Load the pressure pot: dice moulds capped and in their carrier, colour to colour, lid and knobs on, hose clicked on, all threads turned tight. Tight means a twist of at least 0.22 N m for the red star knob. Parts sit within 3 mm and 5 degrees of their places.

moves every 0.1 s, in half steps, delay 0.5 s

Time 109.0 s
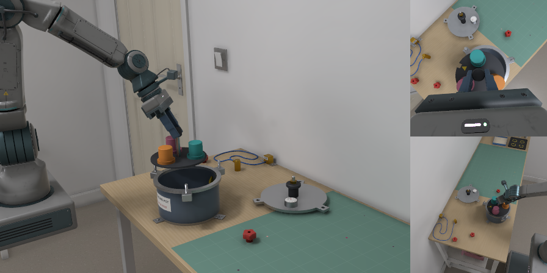C519 R478608574549586487477498403027e377512557

R500506498
hold
hold
R500508500
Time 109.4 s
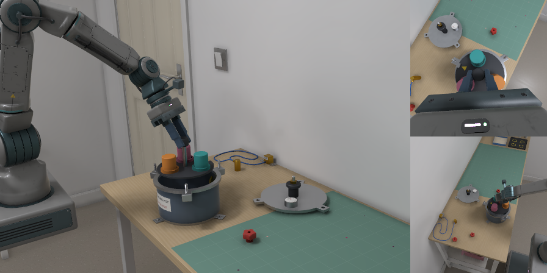C519 R482614569545586475453499412027e387515554

R502520500
R502526500
R500526500502500500500
R498542500
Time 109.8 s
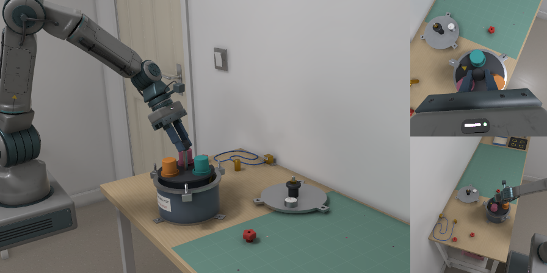C519 R482616568544586474451499413027e390516553

R498564500
R500582502e565534480
R500586502
R498570500
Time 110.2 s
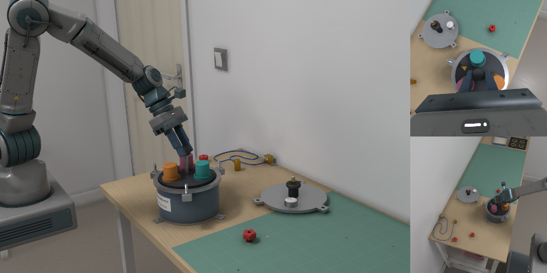C519 R482620568544586474451499413027e393517552

R498548500
R498528500
R498516500
R498506500
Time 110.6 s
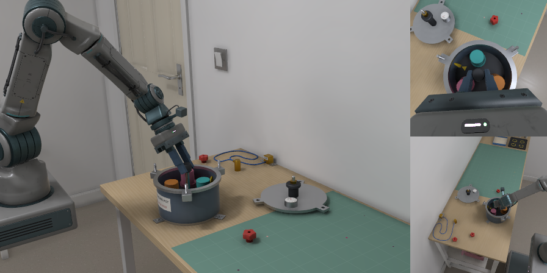C519 R483635568544586475451500413027e403521549

hold
hold
R500498500
hold
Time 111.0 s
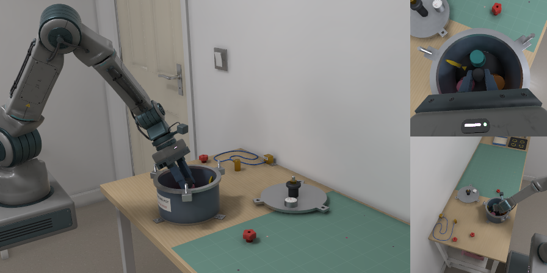C519 R483645568544586475451500413027e412527547

hold
hold
R500500500500500500519
hold
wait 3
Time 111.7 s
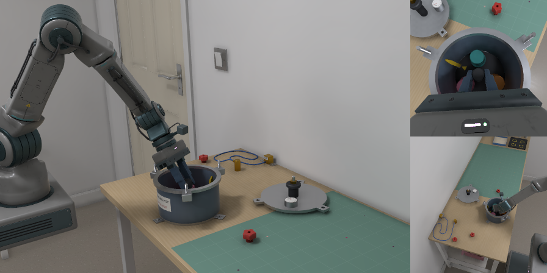C519 R482645568544586475451500413027e413527547

R500486500
R500466500
R506450500
R516446503498502498520
R542448507494506496500
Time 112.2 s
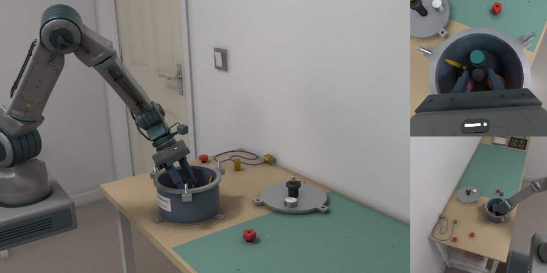C519 R483645568544586475451500413046e413527547

R569454512492510493500
R591466516493512492500e554530505
R603474515491514489500e570542508
R609482517491514489500e575550517
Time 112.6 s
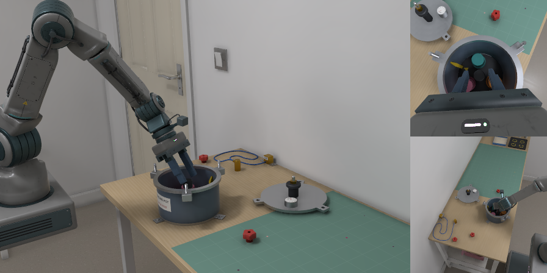C519 R483637568544586475451500413049e408524548

R609488519491512489500e575556525
R609496519491512487500e574562531
R609502519491510487500e574566537
R609510519491510487500e574574541
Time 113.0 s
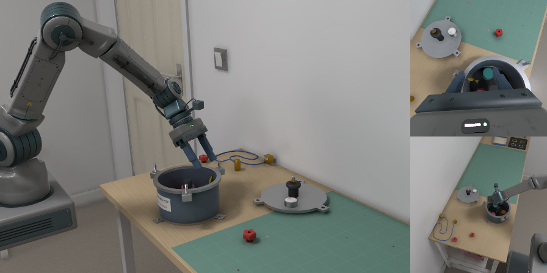C519 R499628570546582467444498417066e412526550

R609518517491510487500
R605528517491510487500
R601536519491508485500
R589546516493508488500
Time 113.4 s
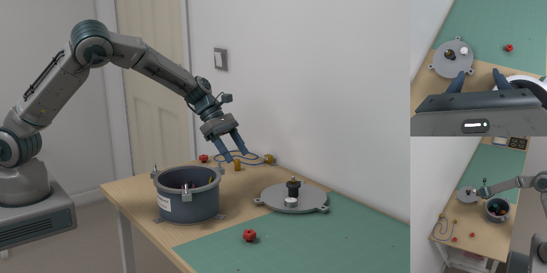C519 R522626574549576457436497423066e428538555

R575552513495506490500
R550548509497504492500
R526538504
R510520501
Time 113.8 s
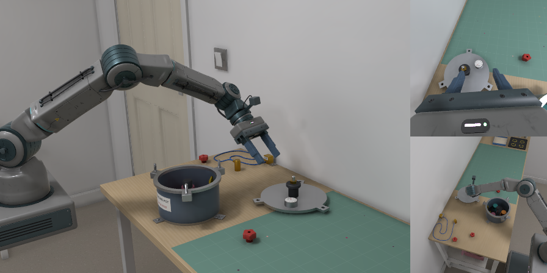C519 R545631578551569448430497429066e444555564

hold
hold
hold
R504514496498500500500
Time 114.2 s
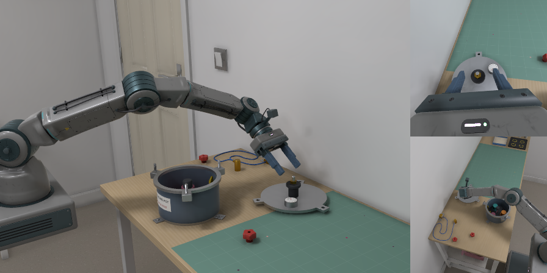C519 R559641580552564444427499432066e453575575

R508532493
R507544492
R504544496
R502534498
R500522500500500500466
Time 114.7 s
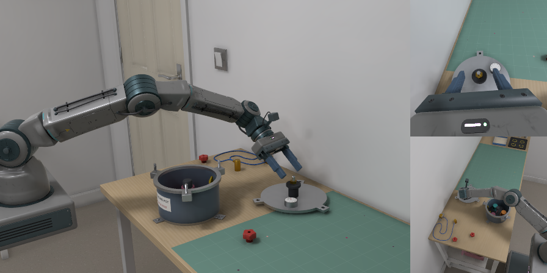C519 R559642580553564444427500432066e453578576

R500508500
hold
hold
R500498500
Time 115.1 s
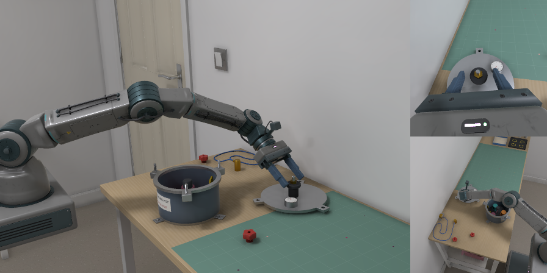C519 R561650579553563443427499432066e455583577

R498482500
R496460500500498500500
R486424497500492498500
R472398494500484498500
R459394489498476498500
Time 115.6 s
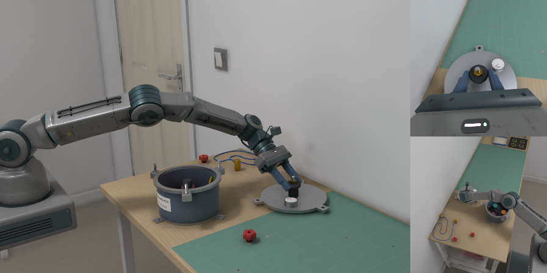C519 R561653579553563443427499432043e455585577

R447400487498472498500
R437410486498468498500e430384435
R429414485498464498500
R421426483498462500500
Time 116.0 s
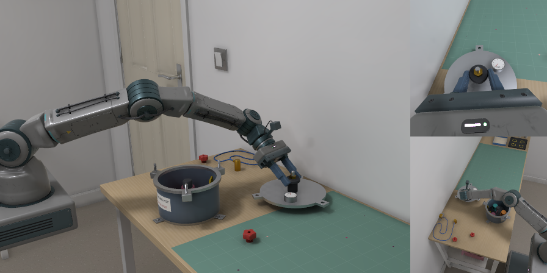C519 R560647579554564445429499430043e454578575

R415436481500460500500
R407450480500460500500
R403460478498458498500
R401470480498458498500
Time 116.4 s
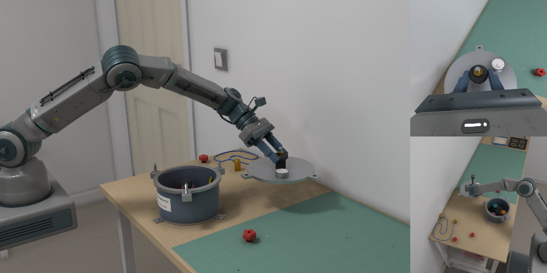C519 R549627576564563457445500416043e442553562

R401478480498460498500e399446478
R409486482498464500500e415462477
R421494483498468500500e430476471
R427496485500470500500e437490456
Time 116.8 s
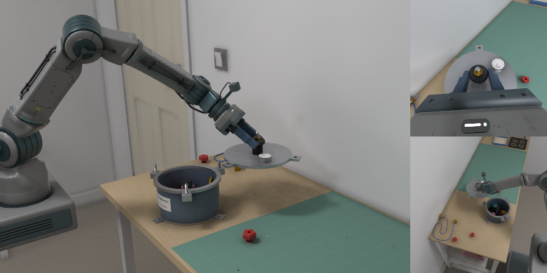C519 R531615572573564478472500404043e421532551

R429496485500470500500e438502436
R429494483500472498500e437510426
R427494483500470498500e433516420
R415496483500464498500e420526411
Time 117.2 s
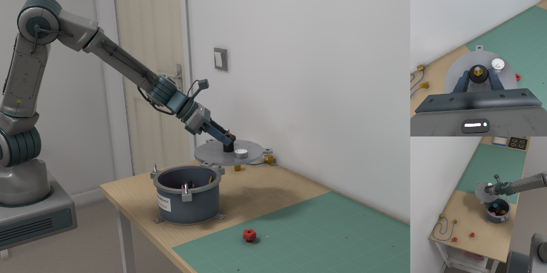C519 R511611568577564500502499400043e399520546

R407496480502460496500e411534412
R411500480502462496500e417538418
R425510483500468498500e434536436
R453516489500480498500
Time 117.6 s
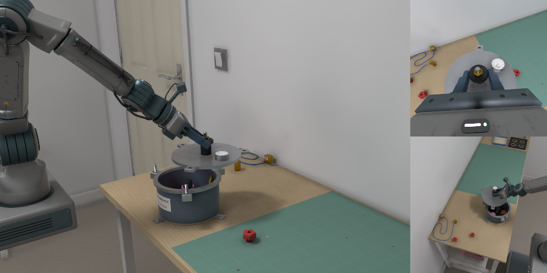C519 R495612566574565517524498403043e386519534

R478514495502490498500
R494506498
hold
hold
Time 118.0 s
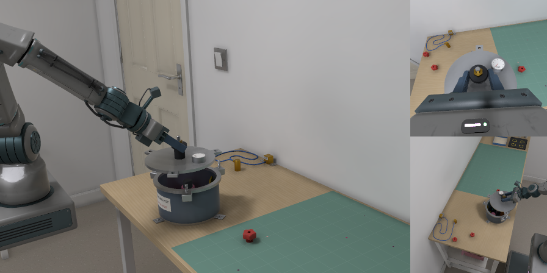C519 R476613562566566537549499413043e369525518

hold
hold
R513496511
R531498522500500496500
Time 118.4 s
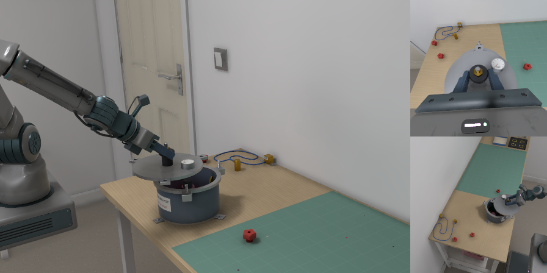C519 R469617561562566543558499418043e364529511

R548502533
R552506535502500498500
R540510531
R525512520
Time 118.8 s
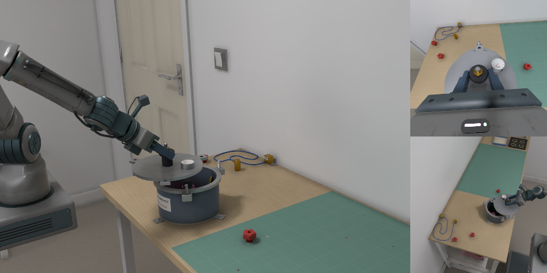C519 R470617561562566543557499418043e364529511

R510514507
R500518500
R498526500
R498530500
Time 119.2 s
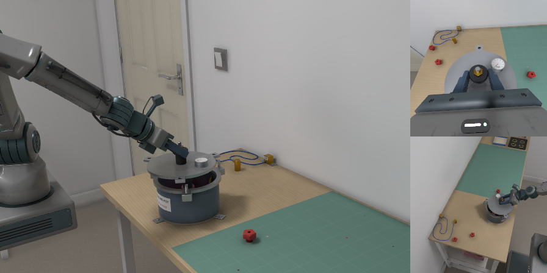C519 R480619568563565543558499418043e376530511

R498524500
R498516498
R498506500
hold
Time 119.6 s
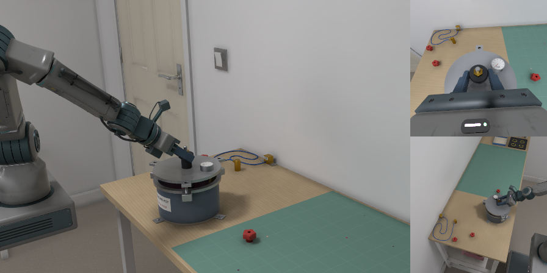C519 R482624569563564543557499418043e383533510

hold
R500496500500500500500
hold
hold
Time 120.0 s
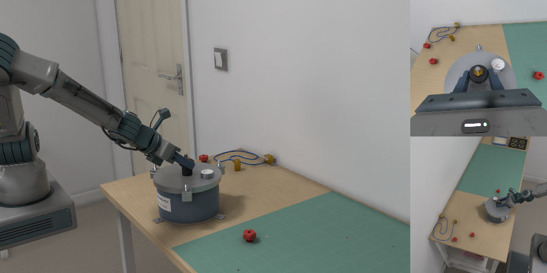C519 R482628569563564544558498418043e386538506

hold
R498496500
hold
hold
hold
